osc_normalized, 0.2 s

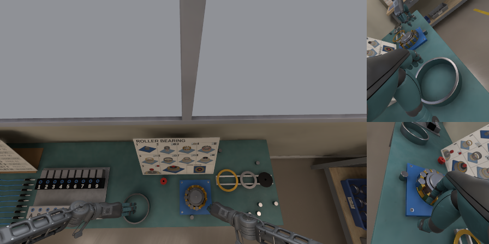R 92 -164 65, -1 1 -100, 44 90 0, 24, tips 15 20 124, 15 73 125, 6 44 72, -10 40 65. L 98 321 98, 0 0 -100, -2 100 0, 96, tips 15 30 113, 21 -123 113, 4 -123 114, -13 -124 111. Base. Head 0 69. Camera 216 0 1031, 36 0 -93, 0 -100 0

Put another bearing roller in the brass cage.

[-0.035, -0.334, -0.018, 0.003, -0.003, -0.120, 0.52, 0.000, 0.000, 0.000, 0.000, 0.000, 0.000, 0.000, 0.000, 0.000, 0.000, 0.000, 0.006, 0.000, 0.000, 0.000, 0.000, 0.000, 0.000, -1.00, 0.000, 0.000, 0.000, 0.000, 0.000, 0.000, 0.000, 0.000, 0.000, 0.000, 0.000, 0.000, 0.000, 0.000, 0.000, 0.000, 0.000]
